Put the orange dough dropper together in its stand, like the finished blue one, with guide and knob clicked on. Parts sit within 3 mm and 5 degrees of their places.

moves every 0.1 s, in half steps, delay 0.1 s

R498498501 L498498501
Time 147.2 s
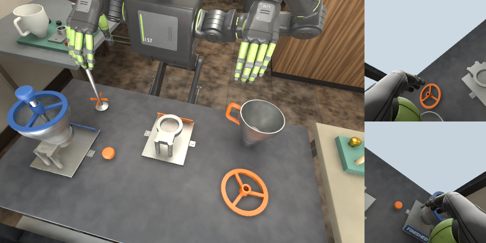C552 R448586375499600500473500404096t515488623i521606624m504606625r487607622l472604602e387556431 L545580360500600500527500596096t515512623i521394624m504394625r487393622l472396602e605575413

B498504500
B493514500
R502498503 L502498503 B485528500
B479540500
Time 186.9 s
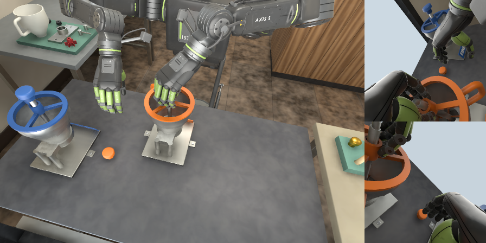C552 R460622358500600500499500400062t515508624i521585626m504586626r487586621l473587609e412583439 L499604351498600502583501556021t516470624i521434626m504434625r487441622l473438609e590556392

R504548419 L503454501t499517500i500484500m500484500r500480500l499483500
R476546430 L505436497t499518499i500487500m500488500l499484500e489484509
R451544443 L512426490t499512500i501492500l500487500e489484509
R436542453 L529436471t499503500i501500500m500499500e497494502
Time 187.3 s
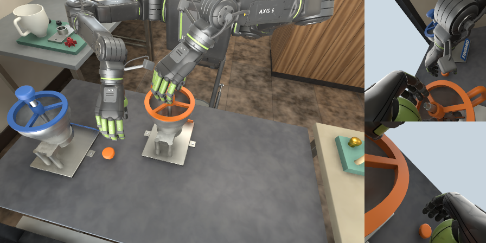C552 R459632341500600501499501400062t515509624i521585626m504586626r487586621l473587609e418589430 L499594350498600502583501556051t516486624i520420626m504421625r487422622l472422610e589553394

R434542462 L545454452e501508494
R453542476 L559470433t500498500i500501500e504518488
R479540490 L565478424500502500500e502522484
R493522497 L568480425e496522483
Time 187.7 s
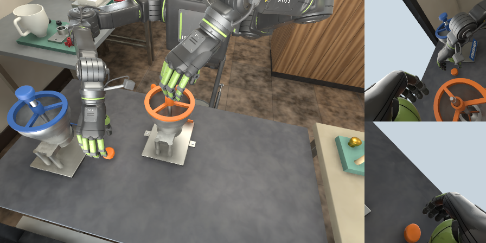C552 R448642334501600501499501400062t515509624i521585626m504586626r487586621l473587609e419595429 L509585338498600502583500556051t515486624i521421626m504420625r487420622l473418610e590556392

L564482430e487520484
L552486445e482516488
L536490460e479510490
R499498503 L519494481
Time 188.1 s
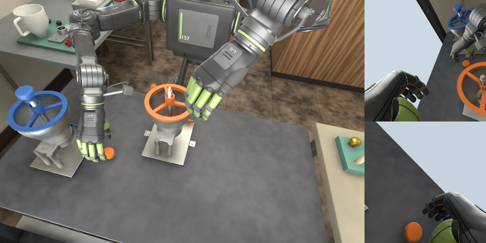C552 R447644334500600500499500400062t515509624i521585626m504586626r487586621l473587609e418595429 L522582324498600502583500556050t515486624i521421626m504420625r487420622l473418610e587559389

hold
L501498502
hold
hold
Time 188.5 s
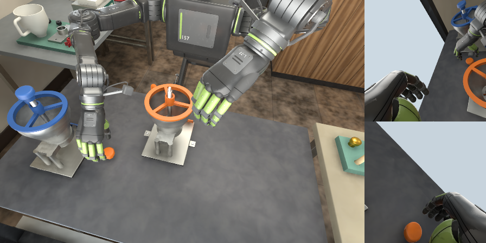C552 R447644334500600500499500400062t515509624i521585626m504586626r487586621l473587609e418595429 L523582322498600502583500556050t515486624i521421626m504420625r487420622l473418610e587559389

hold
hold
L498498504
R503498501
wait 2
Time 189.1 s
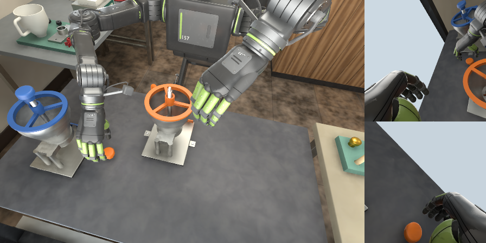C552 R447644334500600500499500400062t515509624i521585626m504586626r487586621l473587609e419595429 L523582322498600502583500556050t515486624i521421626m504420625r487420622l473418610e587559389

hold
R502514503t500506500i500496500m500495500r500495500l500494500
R505532504499500503500
R503542505m500495500r500495500l500495500
R502536503t500504500i500496500m500495500r500495500l500495500
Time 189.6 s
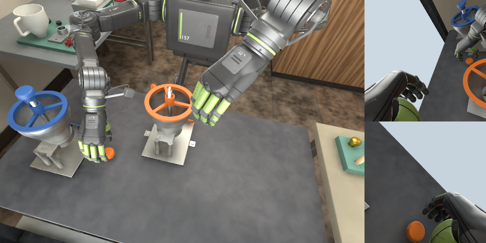C552 R448649334499600500499500400054t515513624i521582626m504582626r487581621l473582609e418598429 L523582322498600502583500556050t515486624i521421626m504420625r487420622l473418610e587559389

R501522502t499504500i500495500m500495500r500495500l500495500
Ri500495500m500494500r500495500l500495500
Rt500504500i500495500m500494500r500495500l500495500
Rt500504500i500494500m500494500r500495500l500495500
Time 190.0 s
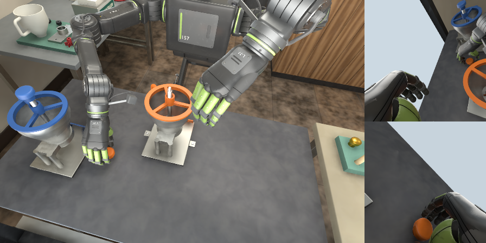C552 R448653334499600500499500400044t515517624i521577626m504575626r488576621l473576609e419599429 L523582322498600502583500556050t515486624i521421626m504420625r487420622l473418610e587559389

Rt500504500i500494500m500494500r500495500l500495500
R499498503t500504500i500494500m500494500r500496500l500495500
Rt500504500i500493500m500494500r500496500l500495500
Rt500499500i500493500m500500499r500496500l500495500
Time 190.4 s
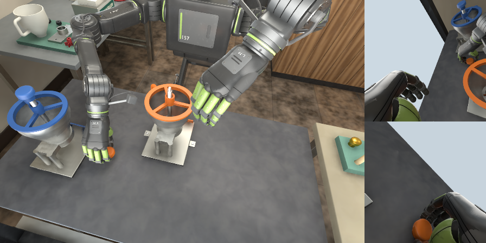C552 R448653334499600500499500400035t515520625i521570626m504569626r488570621l473570609e418599429 L523582322498600502583500556050t515486624i521421626m504420625r487420622l473418610e587559389

Rt501509498i500495498m500497498r500493500l500496500
Rt502526493i499489496m500494497
Rt504540486i499483494m500490497
Rt503530491i499485496m500491498r500499500
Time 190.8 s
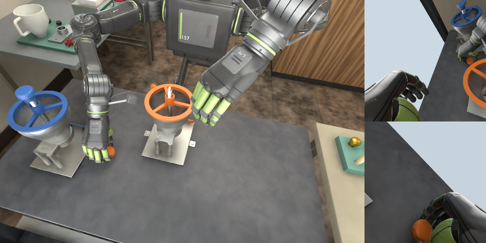C552 R448653334499600500499500400031t515522624i521569625m504568625r488563621l473565609e418599429 L523582322498600502583500556050t515486624i521421626m504420625r487420622l473418610e587559389

R501494502i499483495m500490497l500499500
R501478502m501489496
R501454502
R505424504
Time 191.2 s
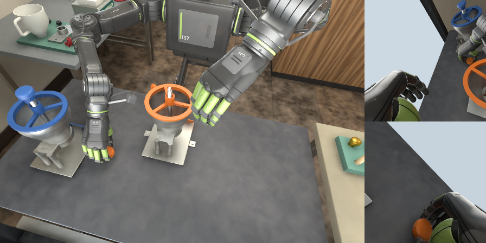C552 R448650334499600500499500400031t515524624i521569626m504569625r488563621l473564609e418597429 L523582322498600502583500556050t515486624i521421626m504420625r487420622l473418610e587559389

R510406505
R520396509
R529396512
R540400517
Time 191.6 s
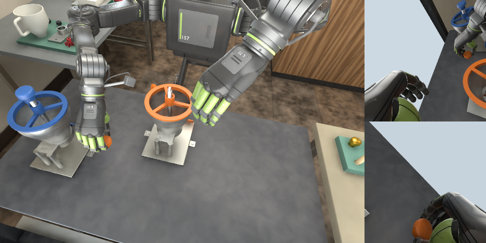C552 R450631335499600500499500400031t516524624i521569626m504569625r488563621l473564609e420588429 L523582322498600502583500556050t515486624i521421626m504420625r487420622l473418610e587559389

R548402519499500498500
R553408523
R559408524
R561412525t501528491
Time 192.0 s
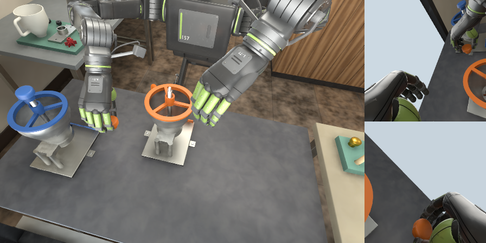C552 R461611339500600499499499400031t516524624i521569626m504569625r488563621l473564609e424578429 L523582322498600502583500556050t515486624i521421626m504420625r487420622l473418610e587559389

R565414527502500499500e537446495
R569420529
R575430530
R584440534
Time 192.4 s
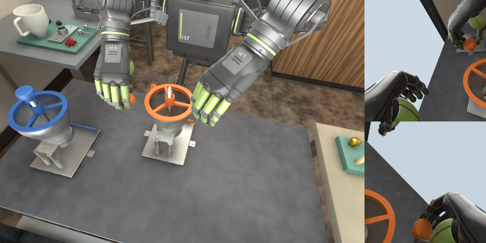C552 R475593344500600500499500400031t515524624i521569626m504569625r488563621l473564609e432567427 L523582322498600502583500556050t515486624i521421626m504420625r487420622l473418610e587559389

R587450534
R581462533
R568472527t503532489i499480494m501487496
R545492521
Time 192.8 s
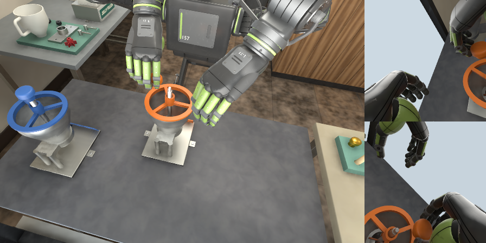C552 R493584351500600500498500400031t515524624i521569626m504569625r488563621l473564609e441560426 L523582322498600502583500556050t515486624i521421626m504420625r487420622l473418610e587559389

R525508512
R509510506m500487495
hold
hold
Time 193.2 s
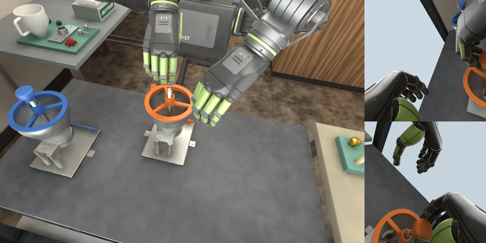C552 R498585353500600500498500400030t515523624i521569626m504569626r488563621l473564609e442560425 L523582322498600502583500556050t515486624i521421626m504420625r487420622l473418610e587559389

hold
Rt502528491i500483495m501489496
hold
R497498502
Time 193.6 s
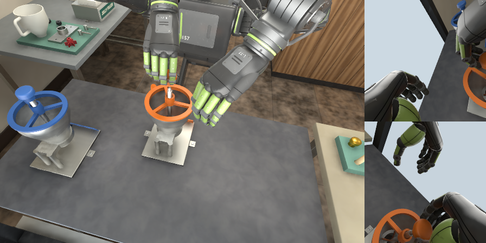C552 R498585353500600500499500400030t515523624i521569626m503569625r488563621l473564609e442560426 L523582322498600502583500556050t515486624i521421626m504420625r487420622l473418610e587559389

hold
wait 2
R499500503
R499506503
R499510503497500499500
